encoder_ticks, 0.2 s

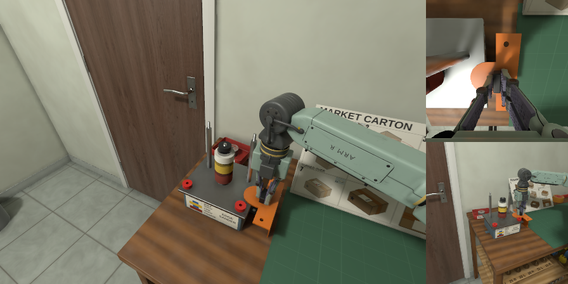R joints 56 103 -76 118 -72 96 71, 635 40 108, 0 0 -100, -10 -99 0, 13. Torso joints 618. Base. Head 22 35. Camera 238 33 544, 76 30 -58, 37 -93 0
2679,3220,1182,3386,1229,3139,2851,13,618,0,0,2048,2295,2451

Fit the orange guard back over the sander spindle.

2679,3223,1190,3382,1235,3146,2834,0,618,0,0,2048,2294,2451
